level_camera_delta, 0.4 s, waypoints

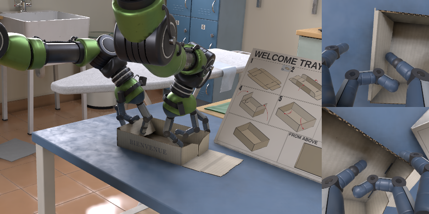R 98 481 1244, 27 96 9, 96 -28 8, 20, tips 0 -24 144, 12 48 146, -12 -22 98. L -53 466 1302, 16 97 20, 83 -2 -56, 26, tips 0 27 146, 12 -54 147, -12 22 96. Base. Camera 504, 1 30 96, 100 -5 0

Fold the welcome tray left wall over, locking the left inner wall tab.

R499513498500501499518t500481504i500496501m500500500 L499504502500500502495t500495498i500500500m500500500
